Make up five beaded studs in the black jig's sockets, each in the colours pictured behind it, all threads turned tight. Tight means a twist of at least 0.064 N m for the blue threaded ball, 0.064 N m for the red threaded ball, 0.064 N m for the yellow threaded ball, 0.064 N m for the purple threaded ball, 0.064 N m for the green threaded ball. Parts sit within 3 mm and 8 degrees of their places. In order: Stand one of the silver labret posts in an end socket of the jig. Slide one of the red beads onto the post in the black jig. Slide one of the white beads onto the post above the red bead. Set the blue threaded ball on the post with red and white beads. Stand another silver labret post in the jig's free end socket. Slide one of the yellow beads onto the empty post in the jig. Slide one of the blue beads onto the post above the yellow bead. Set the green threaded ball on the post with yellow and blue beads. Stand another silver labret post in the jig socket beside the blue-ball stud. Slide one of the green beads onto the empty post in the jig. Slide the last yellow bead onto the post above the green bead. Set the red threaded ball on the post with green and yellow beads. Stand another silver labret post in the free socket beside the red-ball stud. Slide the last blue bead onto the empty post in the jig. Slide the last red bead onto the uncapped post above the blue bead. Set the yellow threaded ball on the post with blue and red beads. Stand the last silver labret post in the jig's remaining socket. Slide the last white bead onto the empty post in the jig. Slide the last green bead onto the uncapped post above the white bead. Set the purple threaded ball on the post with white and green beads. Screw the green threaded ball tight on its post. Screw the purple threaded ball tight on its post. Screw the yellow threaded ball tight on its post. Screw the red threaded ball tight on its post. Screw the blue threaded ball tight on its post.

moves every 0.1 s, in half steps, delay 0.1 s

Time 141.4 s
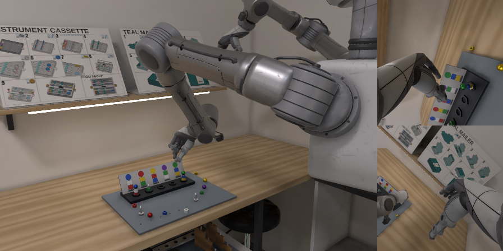C513 R537516545500600500427500568104t509490633i525612635m507613635r489613631e626489573 L484603530449585487528502404010t517468623i518430624m507453580r489456571e482500455

L515484514503496490500
L529478531507490483500
L546482551510486473500e515506521
L558496565513484466500e516520530
L560512568515482465500
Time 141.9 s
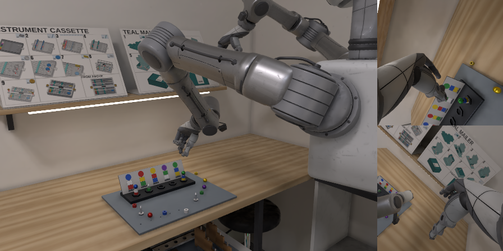C513 R537516545500600500427500568104t509490633i525612635m507613635r489613631e626489573 L492600539464592488536502407010t517468623i518430624m507453580r489456571e484500457

L552532561516482464500
L537560542519482465500
L520576525520484469500e484594501
L507568510516488477500e483582493
L503546500511492485500e486558490
